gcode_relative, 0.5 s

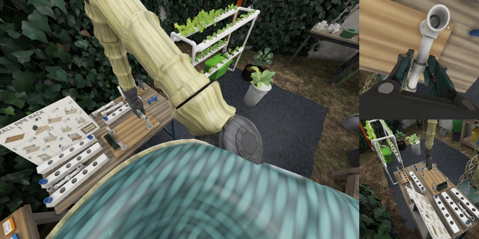R 665 -312 112, 0 0 -100, -12 -99 0, 35. Base. Camera 93 -57 852, 33 -44 -83, -80 -60 0

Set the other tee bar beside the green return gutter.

G91 G1 X4.5 Y47.0 Z54.6 A0.1 B-0.1 C6.0 S35.0
